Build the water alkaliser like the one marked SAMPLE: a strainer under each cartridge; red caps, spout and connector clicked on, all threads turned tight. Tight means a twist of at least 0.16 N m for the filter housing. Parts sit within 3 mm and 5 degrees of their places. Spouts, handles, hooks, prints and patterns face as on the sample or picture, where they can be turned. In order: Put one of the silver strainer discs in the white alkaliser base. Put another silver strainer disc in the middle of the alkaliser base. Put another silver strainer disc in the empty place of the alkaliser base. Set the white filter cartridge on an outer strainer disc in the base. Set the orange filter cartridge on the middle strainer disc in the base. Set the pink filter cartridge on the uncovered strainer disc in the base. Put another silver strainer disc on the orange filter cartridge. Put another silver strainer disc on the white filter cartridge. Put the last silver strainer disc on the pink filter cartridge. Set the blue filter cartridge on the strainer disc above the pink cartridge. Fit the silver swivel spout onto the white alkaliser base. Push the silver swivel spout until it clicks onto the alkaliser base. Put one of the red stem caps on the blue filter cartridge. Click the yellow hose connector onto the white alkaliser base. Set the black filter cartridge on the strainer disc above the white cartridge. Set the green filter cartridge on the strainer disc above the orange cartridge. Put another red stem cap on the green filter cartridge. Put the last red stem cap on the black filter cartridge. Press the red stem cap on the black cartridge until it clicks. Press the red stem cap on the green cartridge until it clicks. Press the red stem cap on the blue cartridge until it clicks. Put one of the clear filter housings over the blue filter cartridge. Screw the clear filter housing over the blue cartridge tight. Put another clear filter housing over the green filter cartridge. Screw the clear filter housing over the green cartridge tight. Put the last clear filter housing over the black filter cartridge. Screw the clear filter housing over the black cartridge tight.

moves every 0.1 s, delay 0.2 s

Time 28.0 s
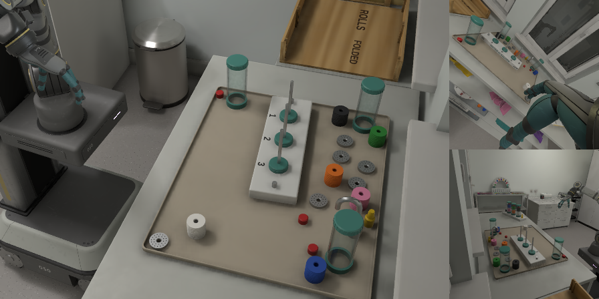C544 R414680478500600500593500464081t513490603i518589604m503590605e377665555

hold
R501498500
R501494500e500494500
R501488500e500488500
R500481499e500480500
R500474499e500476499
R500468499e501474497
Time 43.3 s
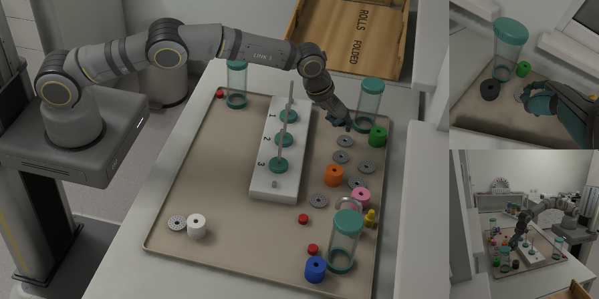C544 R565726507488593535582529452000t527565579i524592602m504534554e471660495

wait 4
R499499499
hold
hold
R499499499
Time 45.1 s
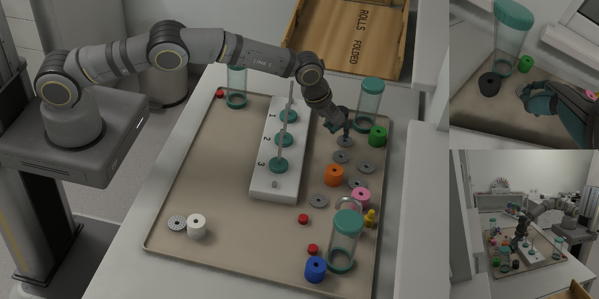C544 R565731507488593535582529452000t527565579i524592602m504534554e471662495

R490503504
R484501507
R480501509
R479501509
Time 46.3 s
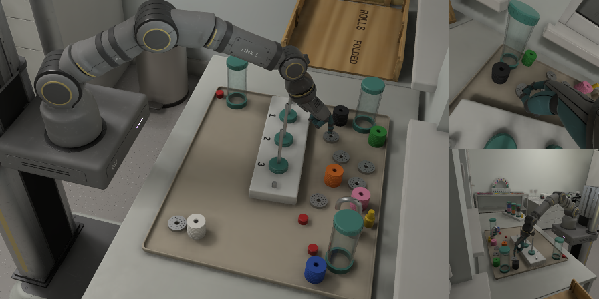C544 R556727511488593535582529452000t527565579i523591603m504534554e465649496

R500498499
hold
hold
R502496493499498501500
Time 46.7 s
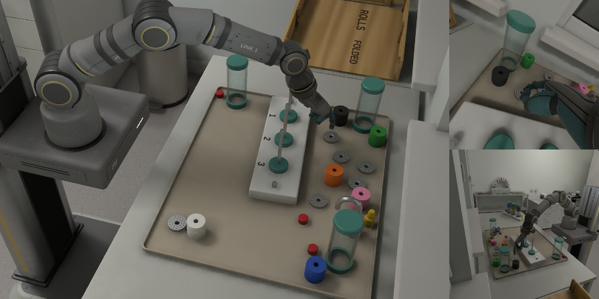C544 R556726511488593535582529452000t527565579i524592602m504534554e465649496

R504493486497496502500
R506491474493492503500
R508492465490489505500
R508496458488486506500
R508502456487485507500
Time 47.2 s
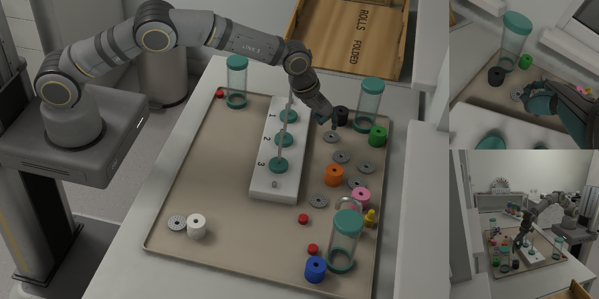C544 R557724507485594532584529454000t527565579i524592602m504534554e466650494

R506509464489487505500
R504513475492490504500
R502511487
R501506494498497501500
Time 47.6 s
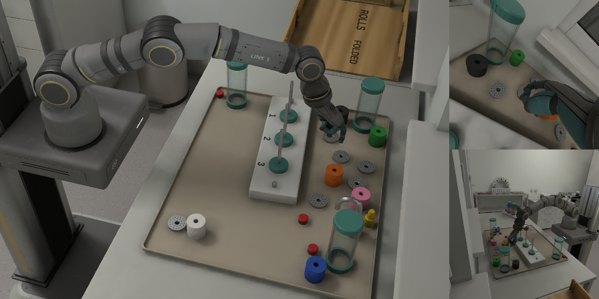C544 R559724493475595516588530463000t527565579i524592602m504534554e470658491

hold
hold
hold
R499503500
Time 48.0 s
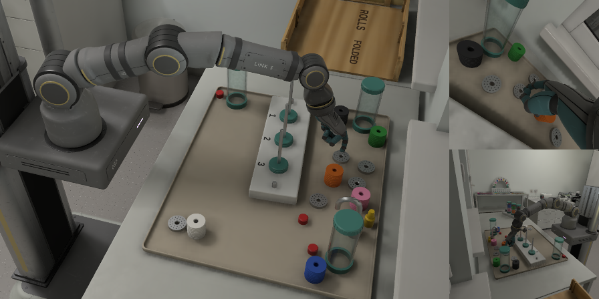C544 R560727490472595510590530467000t527565579i524592602m504534554e471661491

R499507501
R499510501
R499511501
R500511500
R499510499
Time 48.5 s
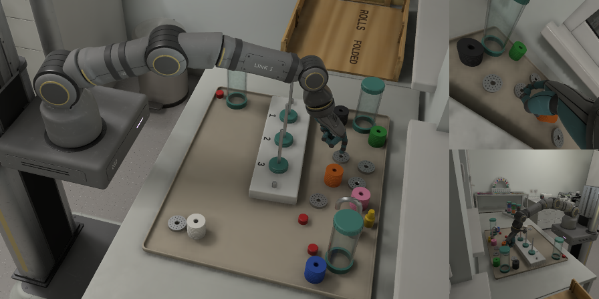C544 R560729490472595510590530467000t527565579i524592602m504534554e471662491

R495507497
R489503495
R482501492
R477501490
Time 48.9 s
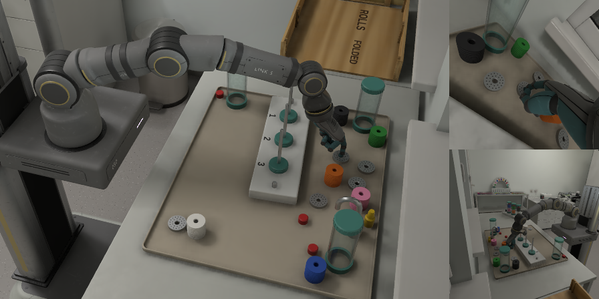C544 R560732490472596510590529467000t527565579i524592602m504534554e472662491

R476501490
R479500491i498498501
R486495494
R492488496
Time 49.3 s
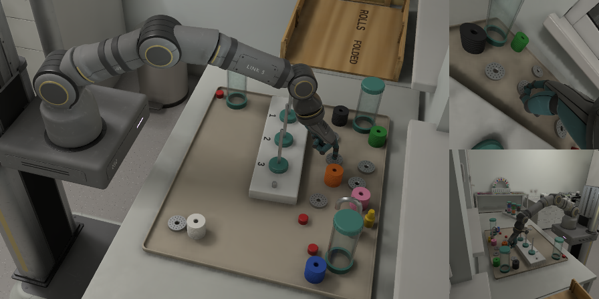C544 R553732487473596510590529467000t527565579i526594601m504534554e467652488

R497481499i498497502
R500476500i500499501
R500482500
hold
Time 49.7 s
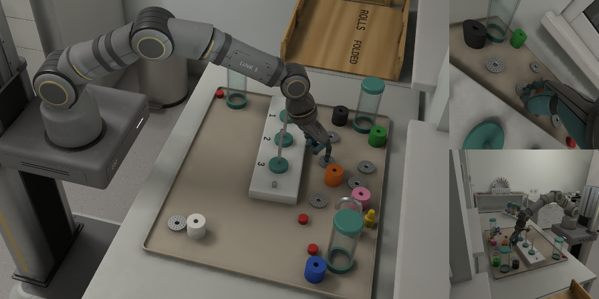C544 R550730486473596510590529467000t527565579i524592602m504534554e465649488

hold
hold
hold
hold
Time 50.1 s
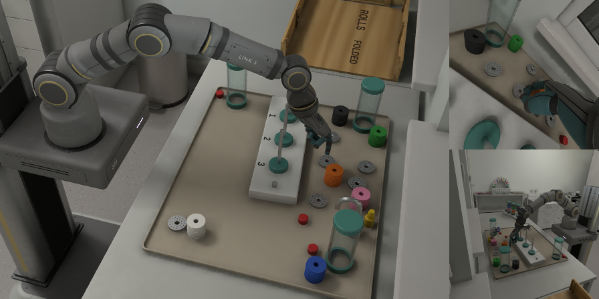C544 R550725486472596510590530467000t527565579i524592602m504534554e464648488

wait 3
R506496497501503498500
R513492495502506497500
R523489494503512494500
R532489494504517492500
R538494496505521489500
R542500498506524487500
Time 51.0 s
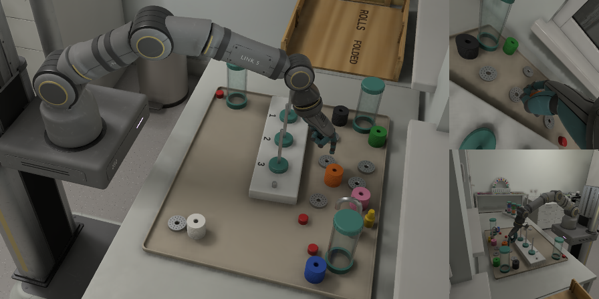C544 R554723485476596513588528462000t527565579i524592602m504534554e465650488

R541509503505524487500
R537517505504522487500
R528522506503517489500
R518522504502513491500
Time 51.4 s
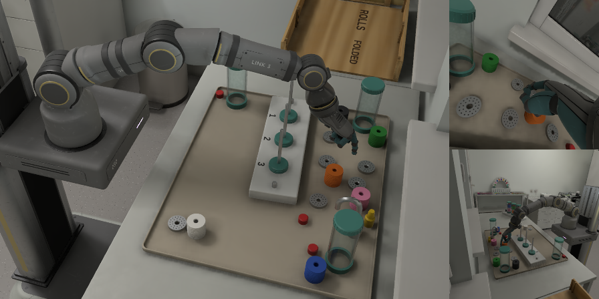C544 R567723485493597524579520442000t527565579i524592602m504534554e471660490

R509515502
hold
R501502500500501499500
R500500500
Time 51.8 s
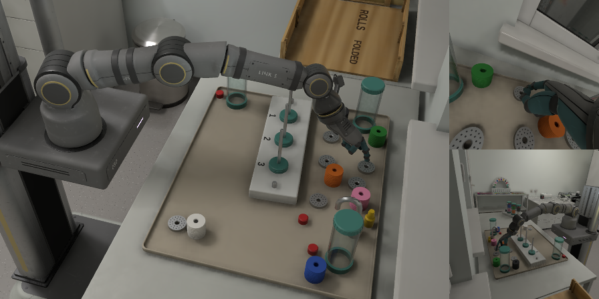C544 R575730487507596527570514430000t527565579i524592602m504534554e474670493

hold
hold
R499503500
R499507500
R499510500
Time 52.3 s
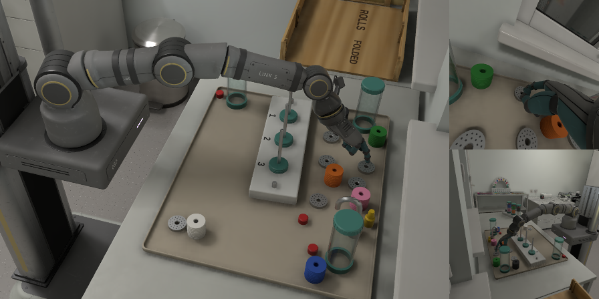C544 R576730487508596526570514429000t527565579i524592602m504534554e474671494

R500510499
R500509499
R499508499
R495506500
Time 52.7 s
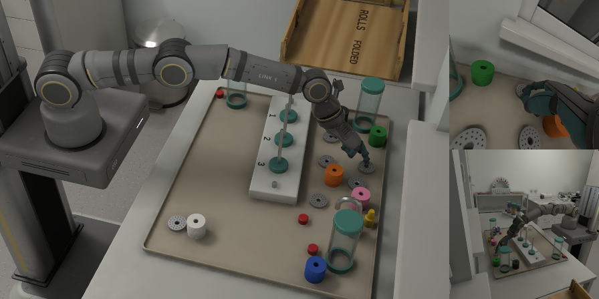C544 R576733488508596526570514429000t527565579i524592602m504534554e474672494

R490504500i500501499
R484503500i500501499
R479501499
R478501499i498497501
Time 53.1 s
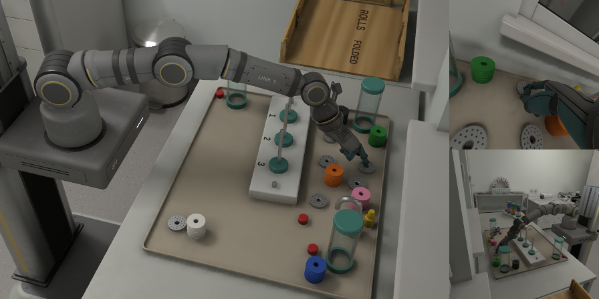C544 R575735488508596526570513430000t527565579i525594601m504534554e474670494

R480499500i498497501
R486495500
R492489500i498497501
R497481500i498497501
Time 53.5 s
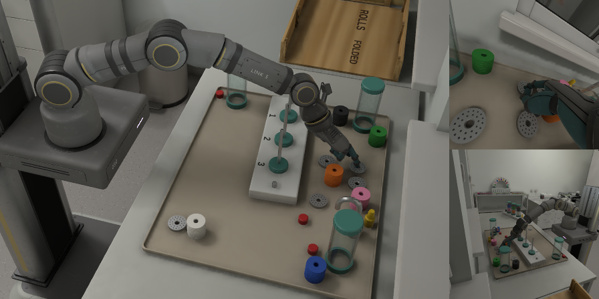C544 R568735487508596526570513430000t527565579i525595601m504534554e470658495

R500477500i499498501
R500481499i500500501
hold
R500496499
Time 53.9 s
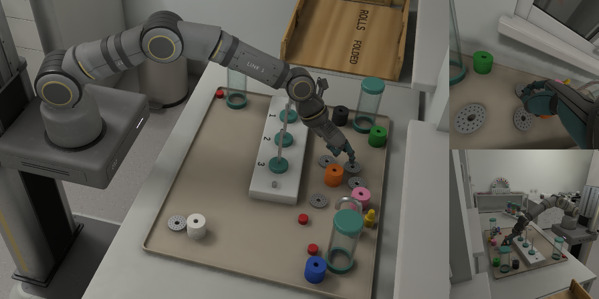C544 R566731488508596526570514429000t527565579i523592602m504534554e469655495

hold
hold
hold
Rt500499502
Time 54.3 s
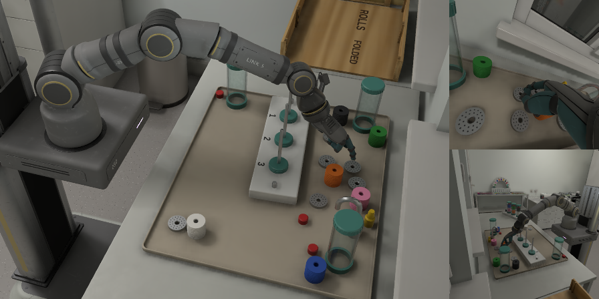C544 R567728487508596526570514429000t527565579i524592602m504534554e468654495

Rt499487513i497499501m500500501
Rt495462526i493498501m501501504
Rt490439524i491497501m501501505
Rt488437513i492497501m501502507
Rt489454501m500502505
Rt493475497
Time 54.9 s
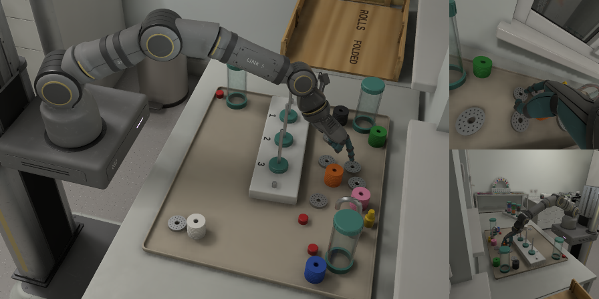C544 R567728487508596526570514429025t522525605i516591603m505534558e468655495

hold
hold
R497494493500504499500t499507500i499495502
R494488485500508498500t500512496i500490499
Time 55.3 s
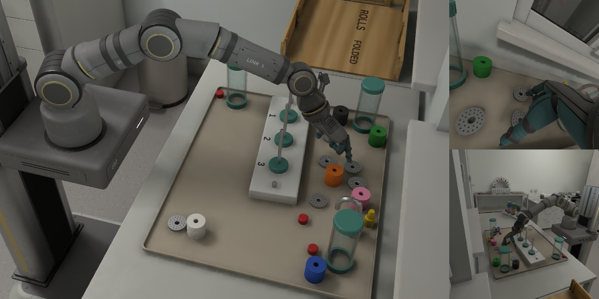C544 R567728487508596526570514429059t513491604i513589604m505536562e468655495

R490480473500515497500t500515490i500489496e491483497
R488475465500521496500t500512487i500489490
R486472460500526495500t500506493i500491491
R485472458499530495500t500508500i501490498m500500499
